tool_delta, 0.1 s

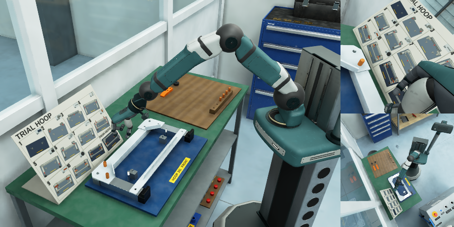R -195 807 1052, -1 100 0, -100 -1 2, 10, tips 15 29 124, 15 65 125, 7 43 74. Base. Camera 1746, 0 55 83, 100 -1 0

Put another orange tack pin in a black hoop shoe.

R439471501501500511500t500499500i499499500m500500500 B500500500
